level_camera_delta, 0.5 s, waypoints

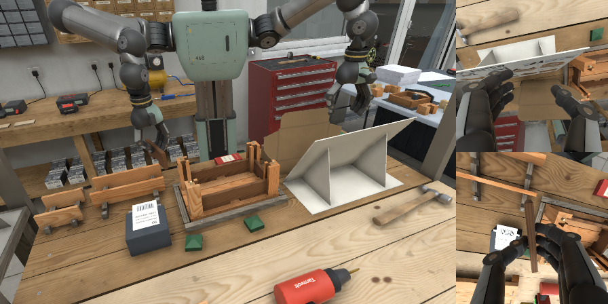R -253 400 716, 4 100 4, 78 -6 62, 6, tips 0 -12 144, 23 12 146, 0 11 146, -23 11 146. L 353 308 755, 0 100 0, -99 0 -10, 64, tips 0 42 145, 23 -40 147, 0 -40 147, -23 -40 147. Base. Camera 1498, -2 51 86, 100 4 0

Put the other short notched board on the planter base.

R594511489500535499494t500524487i500487494m500486494r500488495 L501501500500500500500t500500500i500500500m500500500r500500500 B500500500
